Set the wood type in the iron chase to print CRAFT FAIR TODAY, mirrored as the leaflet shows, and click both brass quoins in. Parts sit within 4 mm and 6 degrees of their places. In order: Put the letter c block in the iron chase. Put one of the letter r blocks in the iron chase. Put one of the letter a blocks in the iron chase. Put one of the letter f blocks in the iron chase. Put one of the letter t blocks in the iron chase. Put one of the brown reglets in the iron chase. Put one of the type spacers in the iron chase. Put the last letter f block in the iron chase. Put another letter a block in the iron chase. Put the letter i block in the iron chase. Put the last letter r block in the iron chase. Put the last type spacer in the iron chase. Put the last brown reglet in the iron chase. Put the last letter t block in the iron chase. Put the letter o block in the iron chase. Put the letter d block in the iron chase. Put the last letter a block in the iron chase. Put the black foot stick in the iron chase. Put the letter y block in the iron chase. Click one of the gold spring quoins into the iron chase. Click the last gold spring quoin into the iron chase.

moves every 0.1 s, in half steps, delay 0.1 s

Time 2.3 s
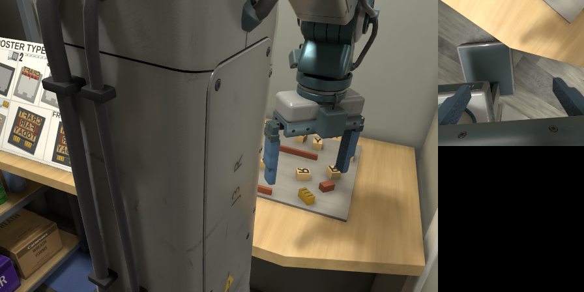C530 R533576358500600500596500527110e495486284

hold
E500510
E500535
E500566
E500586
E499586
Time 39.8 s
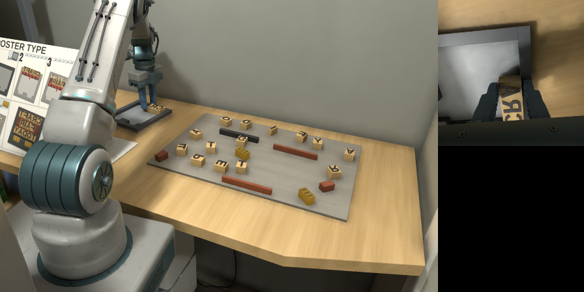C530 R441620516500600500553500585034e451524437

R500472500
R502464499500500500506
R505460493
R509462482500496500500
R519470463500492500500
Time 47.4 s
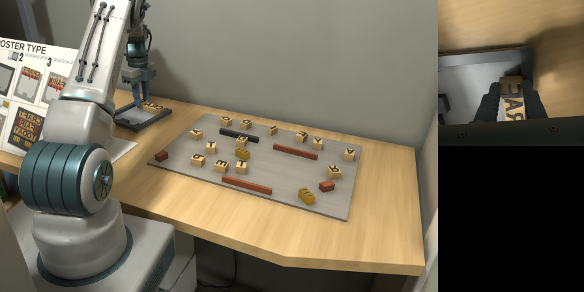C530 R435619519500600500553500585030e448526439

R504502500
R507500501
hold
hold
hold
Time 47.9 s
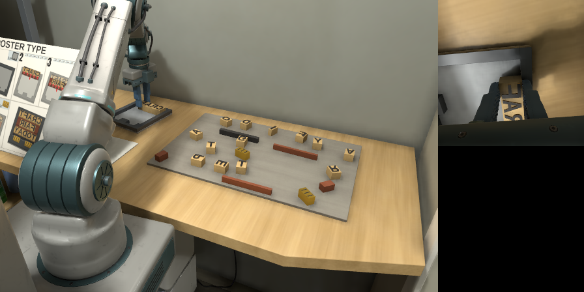C530 R436620519500600500553500585030e449526439

R500500500500500500510
R500500500500500500504
hold
hold
R500496500
R500490500
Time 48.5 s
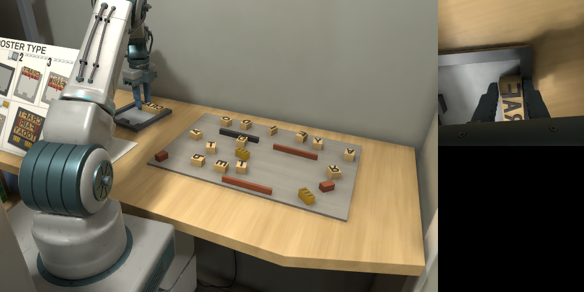C530 R436620519500600500553500585034e449526439

R500480500
R500468500
R504460495500500500506
R510458488
R522466473500494500500
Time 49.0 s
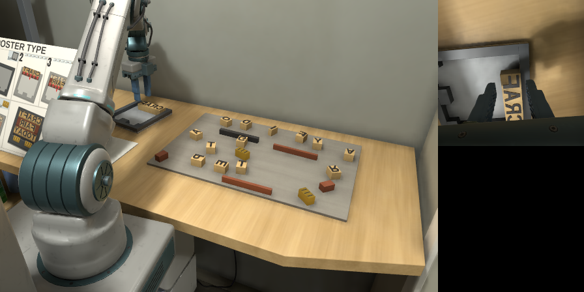C530 R436613519500600500553500585040e449524437

R539474454500490500500
R560484430500484500500
R576492412500480500500
R584498399500478500500
R587500395497478499500
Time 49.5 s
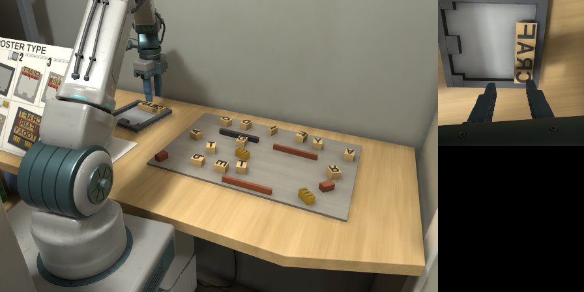C530 R450608503500600501542499591040e455512425

R589502394497478499500
R589504394498476501500
R589506394498476501500
R589506394500478500500
R585510396500478500500
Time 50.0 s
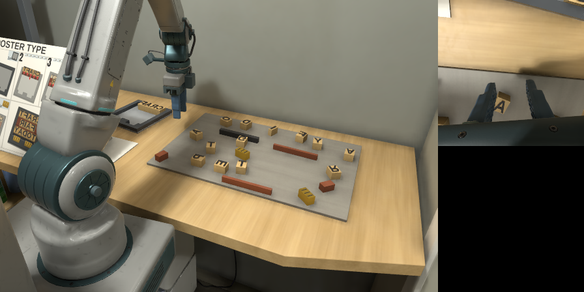C530 R473609476500600500522500598040e465500406

R584512399497478499500
R573512411497480499500
R558512431498484501500
R538508453500490500500
R523506474
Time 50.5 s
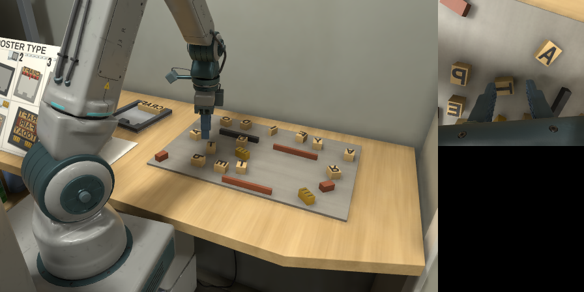C530 R492612454500600500505500600040e469495391

R510504490499498498500
hold
R500500500
hold
hold
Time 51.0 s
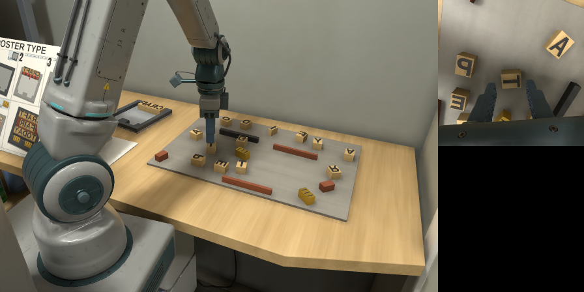C530 R494613451500600500503500600040e470495390

R501510502
R501518502500502500500
R500526500
R500526500500502500500
R500522500500502500500
